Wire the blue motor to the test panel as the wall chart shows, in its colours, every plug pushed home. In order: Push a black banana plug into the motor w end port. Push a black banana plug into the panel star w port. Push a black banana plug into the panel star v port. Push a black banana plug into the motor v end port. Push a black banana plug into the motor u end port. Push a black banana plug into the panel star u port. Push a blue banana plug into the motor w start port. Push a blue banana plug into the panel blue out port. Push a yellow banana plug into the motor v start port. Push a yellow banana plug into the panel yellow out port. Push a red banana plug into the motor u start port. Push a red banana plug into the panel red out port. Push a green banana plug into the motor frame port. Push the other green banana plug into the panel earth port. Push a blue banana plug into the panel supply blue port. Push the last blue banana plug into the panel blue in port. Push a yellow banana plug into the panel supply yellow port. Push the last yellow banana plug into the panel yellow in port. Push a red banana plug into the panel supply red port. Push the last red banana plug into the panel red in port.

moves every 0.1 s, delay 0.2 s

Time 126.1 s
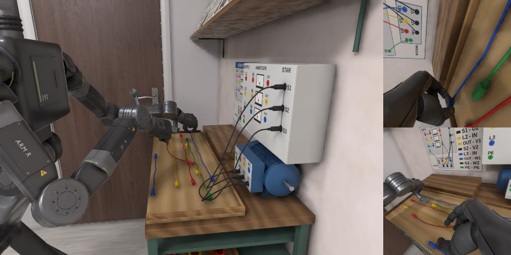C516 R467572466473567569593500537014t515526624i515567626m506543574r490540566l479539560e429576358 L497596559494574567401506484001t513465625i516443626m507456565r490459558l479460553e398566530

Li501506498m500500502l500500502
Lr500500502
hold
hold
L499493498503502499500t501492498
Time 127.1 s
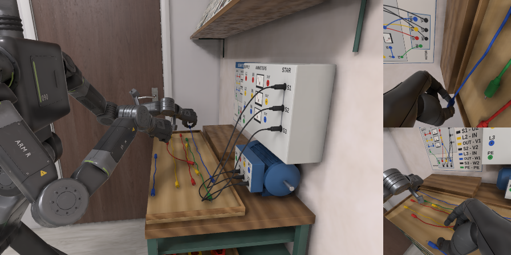C516 R467573466473567569593500537014t515526624i515567626m506543574r490540566l479539560e429576358 L497586557502565576401510494001t513465624i516442626m507456567r490459559l479459554e395565533

L495449478516512496500i501508497m500500499r500499500
L495446475516512496500t501491498i501510497r500499499
L494447473516512496500t501489497i501511496m500500498r499499498l500499499
L494447472516511496500t502488496i502511496m500500497l500499498e500485513
L494449470516511496500t502486496i502513496r500499498
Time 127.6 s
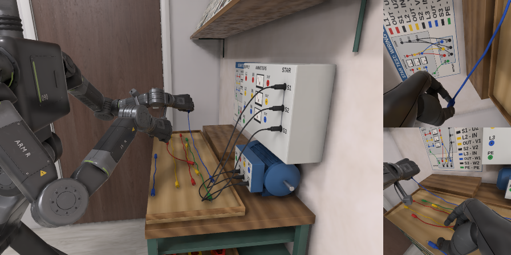C516 R467572466473567569593500537014t515526624i515567626m506543574r490540566l479539560e429576358 L495560547524542588403515519001t513465625i516443626m507456566r490458558l479459553e391559539

L495449468516512496500t502485495i502513495m500499498l500500499
L495450467515512496500i502514495r500499499
L494450467516512496500t502487496i502513495
L494451467516512496500t502489497i502511496
L495451466516512496500t502490497i502510497
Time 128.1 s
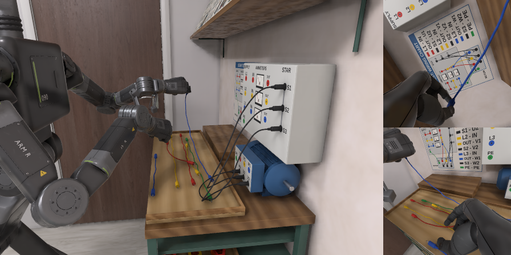C516 R467572466473567569593500537014t515526624i515567626m506543574r490540566l479539560e429576358 L494534531544515589410513542001t513465624i516443626m507455563r490457556l478458551e393553544

L495452465515512496500t501493498i501506498m500501501
L496453465515512496500m500501502r500501501l501500501
L496453465515511496500t502492497i501508497
R500499499 L497454466514510496500t502490497i502510497
R502499500 L497459468510508497500t502489497i502511496m500500499r500499499l500500499
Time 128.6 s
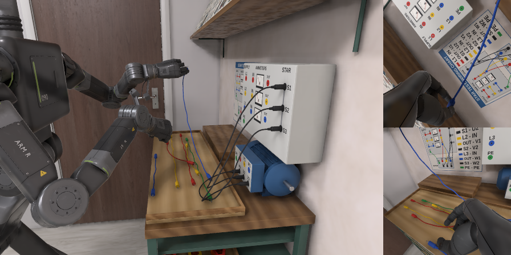C516 R467572466473567569593500537014t515526624i515567626m506543574r490540566l479539560e430576358 L492510514561489579421505562001t513465624i516443626m507456565r490458557l479459552e401546545

R506500501 L498464472507505498500t502488497i502512496
R514502503 L499467477503503499500t501489497i501511496m500499498e529486490
R522504505 L500468482t501493498i500506498m500500499
R528508509 L501465489m500500501r500501501l500500501
R532511511 L500462493i501507498m500501502
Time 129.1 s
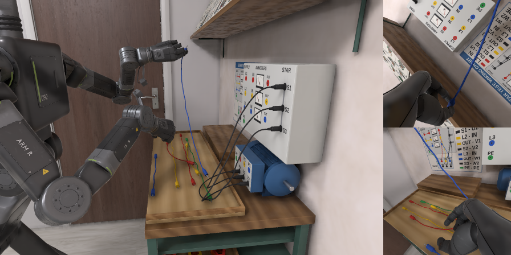C516 R472574468473567569593500537014t515526624i515567626m506543574r490540566l479539560e432574359 L492491501567479572427500568001t513465624i516443626m507455563r490457556l478459551e415539541

R533514513 L499459497r500501502l501501502
R532515514 L498459498
R530517516 L499461499
R526517518 L499466498
R521516519 L498469498
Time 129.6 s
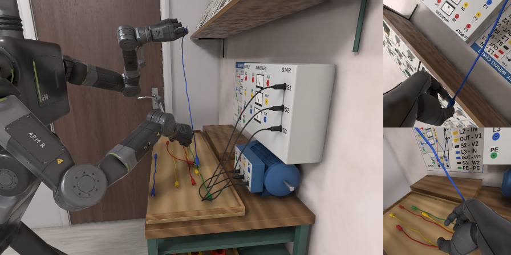C516 R488581475472567569593500537014t515526624i515567626m506543574r490540566l479539560e438570368 L493472500567480572427500568001t513465624i516442626m507456565r490458558l479460553e426528537

R514515519 L498473498
R506510515 L498480499
R501506510 L499485499
R499502504
L498496498
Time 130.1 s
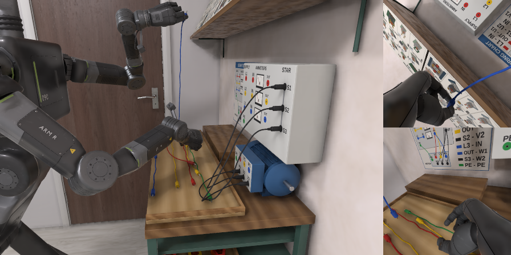C516 R495588484472567569593500537014t515526624i515567626m506543574r490540566l479539560e440567377 L493461500567480571427500568001t513465624i516442626m507456565r490458559l479460553e431520535

hold
hold
hold
hold
hold
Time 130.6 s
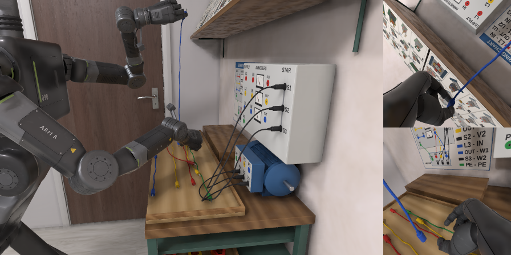C516 R495588484473567569593500537014t515526624i515567626m506543574r490540566l479539560e440568377 L492460500567479571427500568001t513465624i516442626m507456565r490458559l479460553e431520535

hold
hold
hold
hold
hold
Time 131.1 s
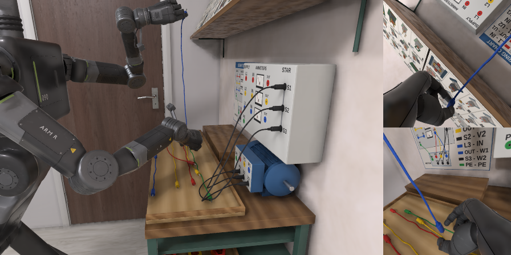C516 R495588484473567569593500537014t515526624i515567626m506543574r490540566l479539560e440568377 L492460500567479571427500568001t513465624i516442626m507456565r490458559l479460553e431520535

hold
hold
hold
hold
hold
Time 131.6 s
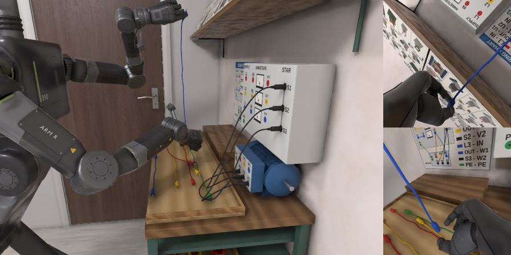C516 R495588484473567569593500537014t515526624i515567626m506543574r490540566l479539560e440568377 L492460500567479571427500568001t513465624i516442626m507456565r490458559l479460553e431520535

hold
hold
hold
hold
hold
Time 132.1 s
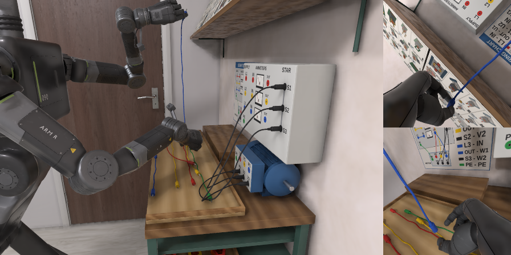C516 R495588484473567569593500537014t515526624i515567626m506543574r490540566l479539560e440568377 L492460500567479571427500568001t513465624i516442626m507456565r490458559l479460553e431520535

hold
hold
hold
hold
hold
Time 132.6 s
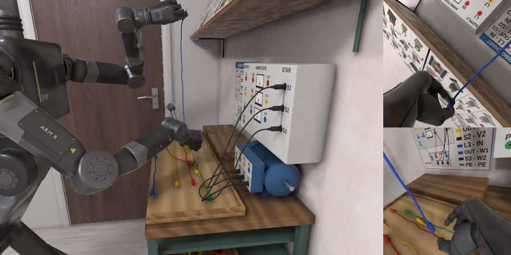C516 R495588484473567569593500537014t515526624i515567626m506543574r490540566l479539560e440568377 L492460500567479571427500568001t513465624i516442626m507456565r490458559l479460553e431520535

hold
hold
hold
hold
hold
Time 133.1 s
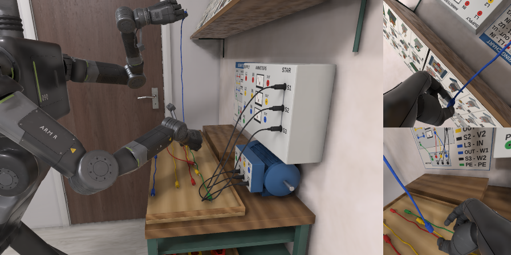C516 R495588484473567569593500537014t515526624i515567626m506543574r490540566l479539560e440568377 L492460500567479571427500568001t513465624i516442626m507456565r490458559l479460553e431520535

hold
hold
hold
hold
Lt500493498m500500501
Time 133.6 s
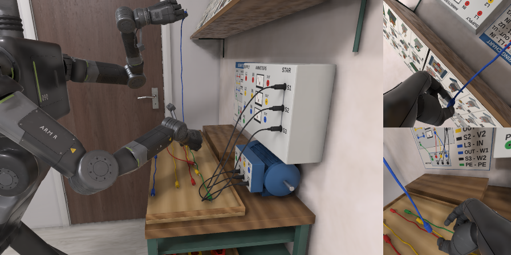C516 R495588484473567569593500537014t515526624i515567626m506543574r490540566l479539560e440568377 L492460500567479571427500568001t513465624i516442626m507456565r490458559l479460553e431520535

hold
hold
hold
hold
hold
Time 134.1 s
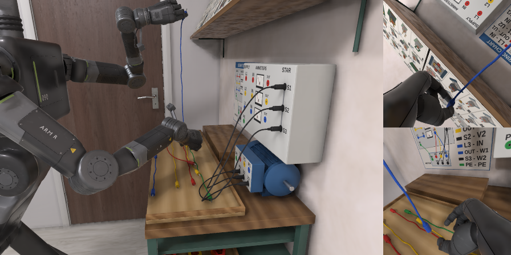C516 R495588484473567569593500537014t515526624i515567626m506543574r490540566l479539560e440568377 L492460500567479571427500568001t512465624i516442626m507456566r490458559l479460553e431520535

hold
hold
hold
hold
R496499508500500499500i500498500
R493500518501500497500t500505499i500494498m500500499r500500499l500500499
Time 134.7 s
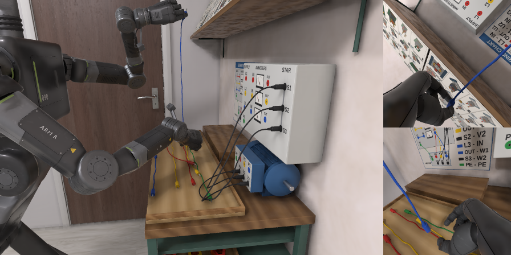C516 R495588484473567569593500537014t515526624i515567626m506543574r490540566l479539560e440568377 L492460500567479571427500568001t512465624i516442626m507456566r490458559l479460553e431520535

R489500525501500497500t500501500i500499500m500500501r499500500l501500500e500497515
R489500525501500498500m500500501r500500501e504494513
R492498519r500500501l500500501e505493509
R495499511e504494506
R497499504e502497502
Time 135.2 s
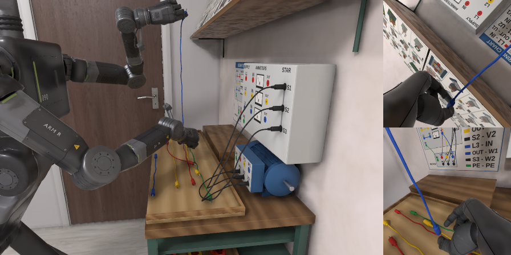C516 R491589494475567570593496537012t515527624i515566626m506543575r490540566l479539559e441566384 L492460500567480572427500568001t512465624i516442626m507456566r490458559l479460553e431520535

Re501499501
hold
R499498499
Rt500502500i500497500
Rt500505500i500494500
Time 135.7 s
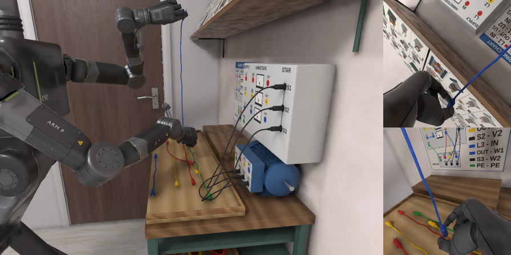C516 R490589496475567570593496537013t515527624i515566626m506543575r490540567l478539560e441565384 L492460500567479571427500568001t512465624i516442626m507456566r490458559l479460553e431520535

hold
Rt500504500i501494500
Rt500504500i501494500
Ri501494500
Rt500501500i500497499
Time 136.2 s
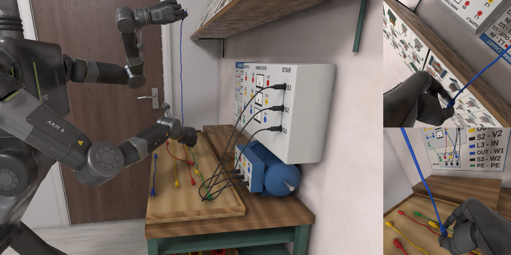C516 R490589496475567570593496537004t515532624i516559626m506543575r490540567l478539560e441565384 L492460500567479571427500568001t512465624i516442626m507456566r490458559l479460553e431520535

Rt500505498i501494497m500500498r500500498l500500499
Rt501510497i502490496m500500497r500500497l501500497
Rm500500497r500500497
R499497499t501510497i501491497m500500497r500500497l501501497 Lt502493498
R499491499m500500497r500500497l501501497e505495497
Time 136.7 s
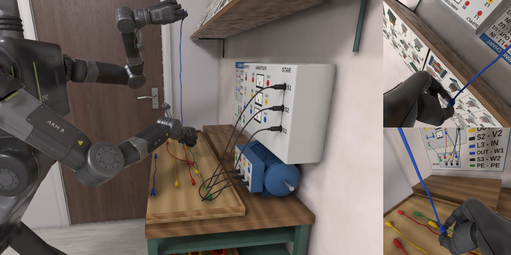C516 R490589496475567570593496537002t515533624i517556625m506543572r490540564l479539558e441565384 L492460500567479571427500568001t512465624i516442626m507456566r490458559l479460553e431520535

R499484499m500500497r500500497e511489494
R499481499500500499500m500500497r500500497l500500498e515486493
R500482498e515485493
R499488499m500500497r500501497l500500498e509490496
R499493499 L499498498
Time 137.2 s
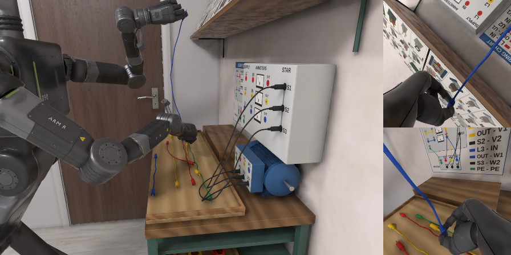C516 R490583496476567570593495537002t515533624i516556625m507544568r490540560l479540554e446561382 L492460500567479571427500568001t513465624i516442626m507456566r490458559l479460553e431520535

Rm500500497r500501498l500501498
hold
Rm500501498r499501499
R499497496499500499500t502510497i502490497l500501499 L498501497500500501500
R499494492498500496500t502511497i502489496m500501499r500501499 L496505495499501503500
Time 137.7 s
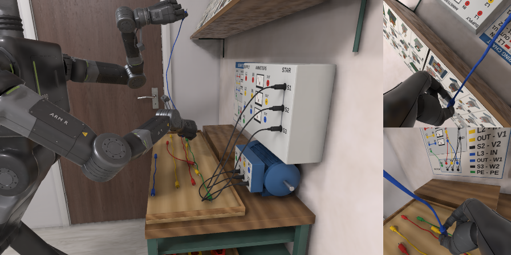C516 R490581496476567570593496537002t515533624i516556625m507544564r490542557l478541552e447559381 L493460500567480571427500568001t513465624i516442626m507456566r490458559l479460553e431520535

R498488486495500491500r500501499 L493512491497503505500
R497482479493499487500 L491520487495505508500
R496477471491498483500 L489527482494506510500
R497474464492497482500 L489531477494506511500
R497472457492496481500 L489536472494505512500
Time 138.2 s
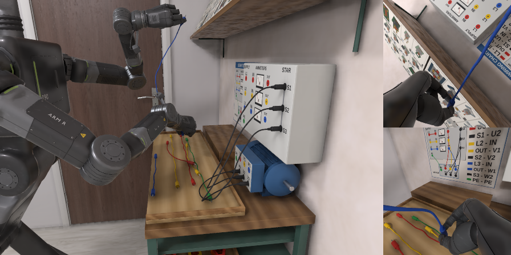C516 R490575488487576563591483539002t515533624i516556625m507545563r490543556l478542551e449559374 L490469495573491568431497573001t513465624i516442626m507456566r490458559l479460553e432522534

R498471452492496481500e508487455 L489540468494505512500
R498472449493496480500e505485452 L490543464494504512500t502492498i502509497
R499473448494496480500e501485450 L491543462494504512500t501493498i501508497m500500499r500500499l500499499
R499474446494497480500e496485449 L493544461494504512500t501494499i501507498
R500476445494498480500e492484448 L494545460494505512500m499500500r499500500l500500501
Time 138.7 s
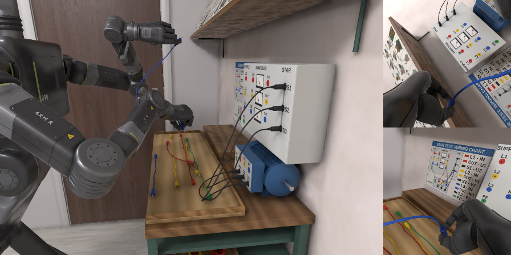C516 R491562464512584553578459547002t515533624i516556625m507545563r490543556l478542551e451553352 L486490479578513562439492579001t513465624i516443626m507456566r490458558l479459553e436529525

R501478445494499480500 L496544460494505512500t501493498m500500501
R502479446493499480500 L497543460493504512500i501506498r500500501
R502481445493501481500 L499544460493504512500
R503482445493503481500 L501544460493505512500
R504484445493505482500 L503544460492505512500
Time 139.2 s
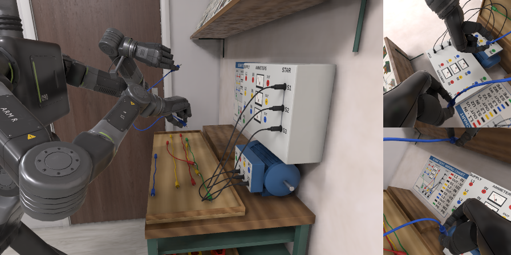C516 R493551437540580544560441553002t515533624i516556625m507545563r490543556l478542551e445546326 L485514459577535553447489584001t513466624i516443626m507456566r490458559l478459554e440540512

R506485447492508484500e474484462 L505543461492505511500
R507486447491511486500 L507543462492505510500
R509486448490513488500 L509543463491505510500t502492498i501508498
R511488448489514491500 L512543464491506509500t502491497i501509497l500500499e491517490
R513489449488515493500 L515543465490507508500t502490497i501510496m500500499r500499498e493511498
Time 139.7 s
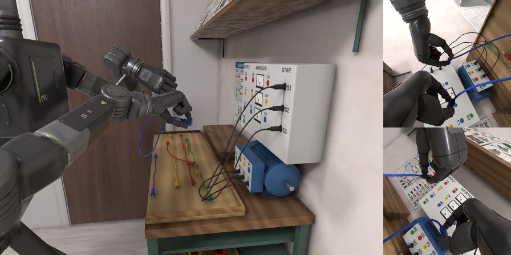C516 R498544408566571525551433554002t515533624i516556625m507545563r490543556l478542551e432538308 L488537439572556540456492589001t513465624i516443626m507456566r490458559l478459554e437553501

R515490450487516494500 L518544467489507506500t502489497i502511496m500499498l500499498e491512499
R517491453487516495500 L522543469489507505500t502487496i502511496r500499498e488516495
R519492459487515495500 L526542471489509503500i502512496m500500498
R520494466486513495500 L531541474488510501500l500500499
R520496476488510495500 L535539478489510500500m500500499
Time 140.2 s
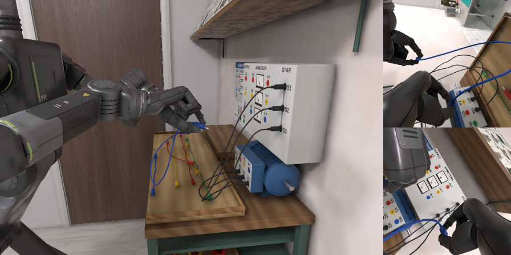C516 R507539382575565492558439554002t515533624i516556625m507545563r490543556l478542551e426531300 L498560421569569521467504594001t513465624i516443625m507455564r490457557l478458552e432560498

R520497484491507495500 L540536482489510500500r500500499
R516498491494504496500 L540530488489510501500
R510499496i501490497 L538524493490510501500
R504499499 L535517498492509501500
L533512501494506501500
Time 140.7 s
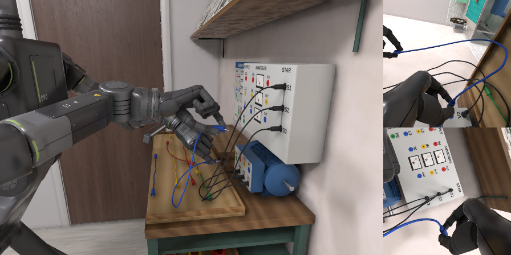C516 R516538373578558475560443555002t515533624i516556625m507545563r490543556l478542551e428531302 L517578411568573497483520596001t512465624i516444626m507455563r490457556l478459551e433560495

L530507503496503501500
L527504503
L521502503
L514500503t503489497i502510497
L508499503t503492498i501506498l501500500
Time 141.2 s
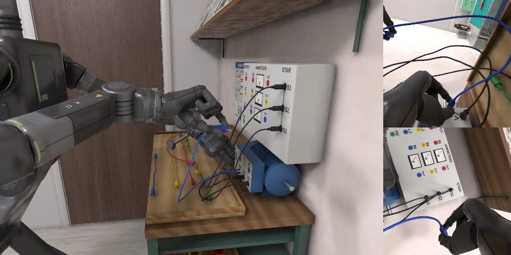C516 R517538373578558475560442556002t516534624i516557626m507545563r490543556l478542551e428531302 L531583411567574489488525596001t512465624i516444626m507455563r490457556l478459551e440552491

Lt502493498m500500501r500500501l501500501
Lm500501502r500501502l501501502
Li501506498m500501503r500501503
hold
hold
hold
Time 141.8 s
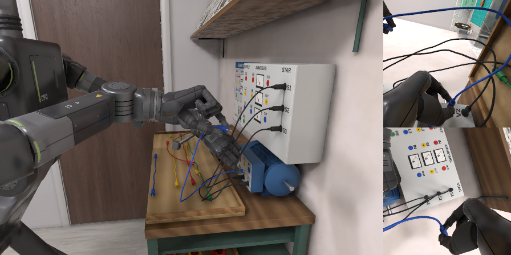C516 R517538373578558475560442556002t516534624i516557626m507545563r490543556l478542551e428531302 L534583411567574489488525596001t513465624i516443626m507456566r490458558l479459553e441551490

R499498502 L498499502
R499498503
hold
hold
hold
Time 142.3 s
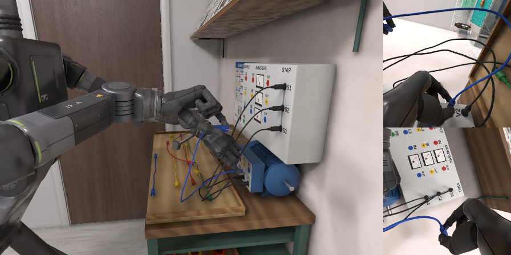C516 R517538374578558475560442556002t516534624i516557626m507545563r490543556l478542551e428531302 L533583412567574489488525596001t513465624i516443626m507456566r490458559l479459553e441551491

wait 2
L500498501
L501498502499499499500
L502498502499498499500
L502498501500497499500
L504498501
L505498501
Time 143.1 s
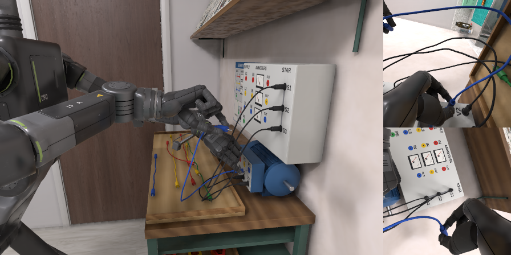C516 R517538374578558475560442556002t516534624i516557626m507545563r490543556l478542551e428531302 L534583412568573490486526596001t513465624i516443626m507456566r490458559l479459553e441551490

L505498502
L505498502
hold
L504498502i501507497l500500501
R499499501499500500500 Lt500491498i501509497r499500499
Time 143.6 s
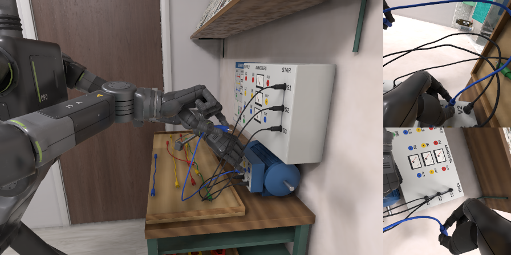C516 R517538374578558475560442555002t516534624i516557626m507545563r490543556l478542551e428531302 L537582412568573491485526596001t514465624i516443626m507456566r490458559l479459553e442550488

Lt500490497m500499498l500499499
Lt500489497i501510497r500499498
Lt500488496i501512496m500499498r500499498l500499498
Lt501487496i502512496m500500498r500499498
hold
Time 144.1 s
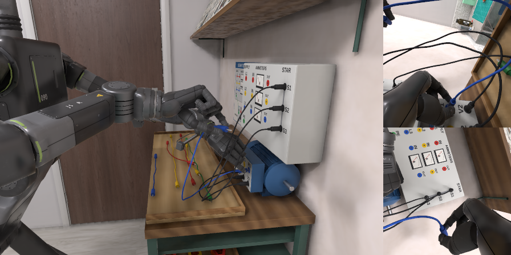C516 R517538374578557475560443556002t516534624i516557626m507545563r490543556l478542551e428531302 L537582412568573491485526596001t514465624i516443626m507455564r490458558l478459552e442549488

Lt500494498i501506498m499500500
L499499501t499500500i499500500m500500501r500500501l500500501
L498500501500501499500t500501500i499499500
L496502501500502499500t500501500i499498500
L496503501500503499500t500502500i500498500
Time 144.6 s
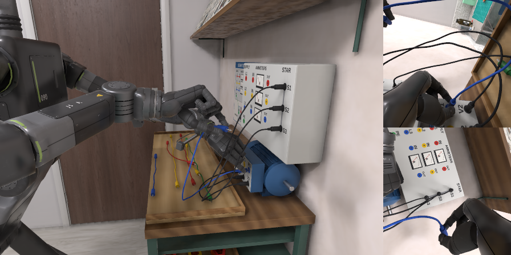C516 R517538374578557475560443556002t516534624i516557626m507545563r490543556l478542551e428531302 L537582412568573491485526596002t514466625i516442626m507455564r490457557l478458552e442549488

L496502501t501503500i500498500
Lt501504500i500497500
Lt500502500
Lt501493500i501506500m499502510r500503509l501503507
Lt501493500
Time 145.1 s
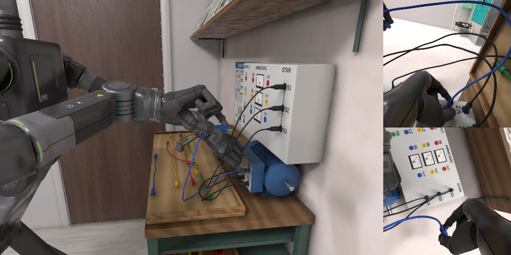C516 R517538374578557475560443556002t516534624i516557626m507545563r490543556l478542551e428531302 L536584412568572489488526596008t514470625i516439626m507455564r490457557l478458552e442550489

Lt501493500i501507500
Lt501492498i501510497
Lt503478491i504524489m500499498r500499498l501499499
Lt505465483i507535480m500500497r500500497l501500497
L501499502t505462479i508538476m500500497r500500497l501500497
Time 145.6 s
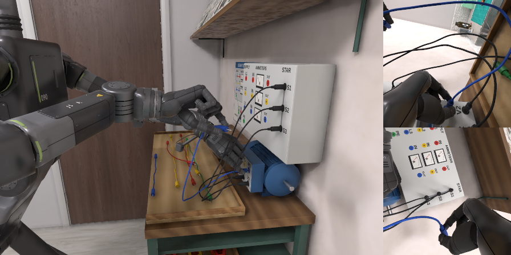C516 R517538373578557475560443556002t516534624i516557626m507545563r490543556l478542551e428531302 L536583412568572489488526596001t515466625i516443627m506457574r490460566l478461559e442550489

L504498503i508537478m500500497r500500497l501500497
Rt500511497i502489496 L507497505t505466482i507534480m500500497r500500497
L509497507t505465482i507535479m500500497r500500497l500500498
L511497509t505464481i508537477m500500497r500500497l500500498
L513498510m500500497l500500498
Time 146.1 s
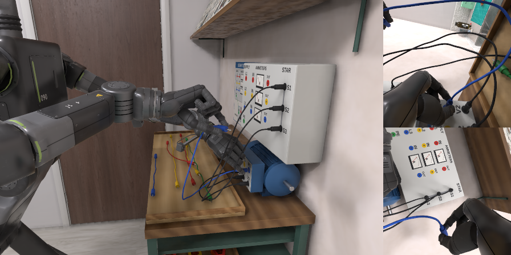C516 R516538373578557475560443556002t515534624i516556626m507545563r490543556l478542551e428531302 L537584412568572489489526596000t515464624i517444626m506456569r490460561l479461555e442549488

L513498510m500500497r500499497l500499498
L511498508
L507498505m500499498l500499499
L502499501
L500499500m500499498r500499499l500499499
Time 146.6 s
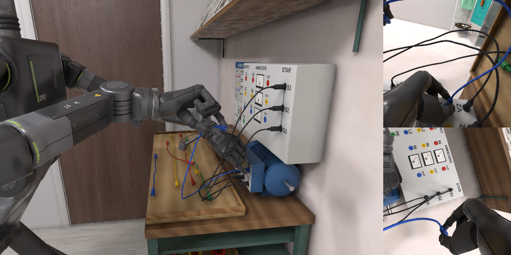C516 R516538373578557475560443556002t514533624i516556626m507545563r490543556l478542551e428531302 L539584413568573488490526596000t516463623i517443626m506456565r490459557l479460552e443548487

L500499501
Rt503511496
L501498502r499498499l500499500
hold
hold
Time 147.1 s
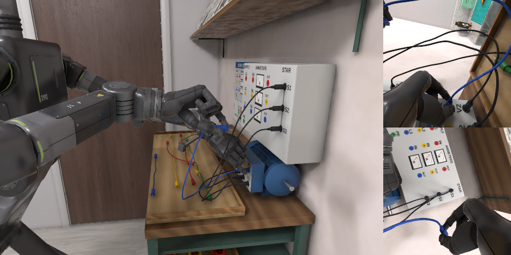C516 R517538374578557475560443556002t515534624i516556626m507545563r490543556l478542551e428531302 L538584412568572489489526596000t515463624i516443626m506455563r490458556l478459551e442549487

hold
hold
R496498501499498502500 Lt503479492i504523490
R491497502498497505500 L500498502t500498499i500502499
R484495504497496510500 L499498502t500501500i500499500
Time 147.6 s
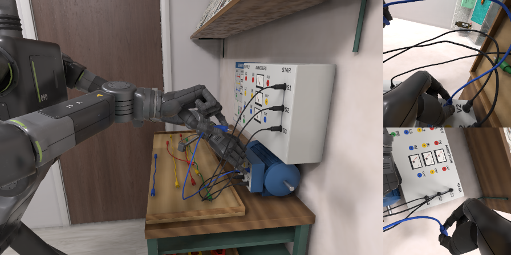C516 R516538374578558475560444557002t516533624i516556626m507545563r490543556l478542551e428531302 L538584412568572489489526596000t515463624i516443626m506455563r490457556l478458551e442549487

R479495508496495514500 L497497502500500500500t500501500i500499500
R477494516496495517500 L491493502t500502500i500499500
R478495524496495519500e521487510 L485489502i500499499
R483497533497494519500e530491519 L477487502t500506500i499495499m500500502r500501502l500501501
R490499538498493517500e533495524 L470488502501499500500t500504500m500501507r500502506l501502505
